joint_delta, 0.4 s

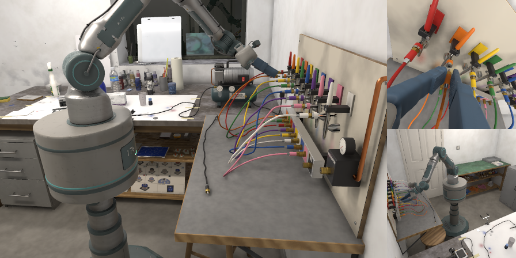R joints -36 39 96 86 -41 105, 709 291 1112, 84 -20 -51, -4 -95 31, 12. Torso joints 266. Base. Camera 543 -916 1363, -14 91 -38, 99 13 -4

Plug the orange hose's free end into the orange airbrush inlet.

R505509481504508485497 B500500500
